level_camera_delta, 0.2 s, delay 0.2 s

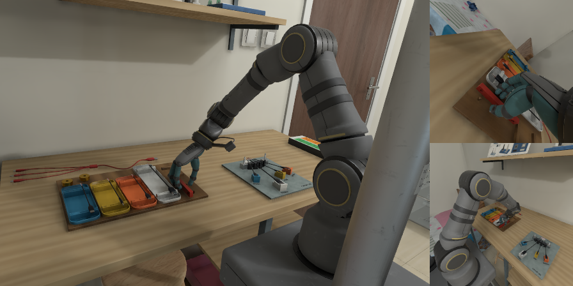R -51 382 719, -1 100 0, -86 -1 -51, 23, tips 12 21 104, 20 57 105, 5 57 105. Base. Camera 409, 3 33 94, 100 -9 0

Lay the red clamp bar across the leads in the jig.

R500501500500500500495t500504500i500496500m500496500 B500500500
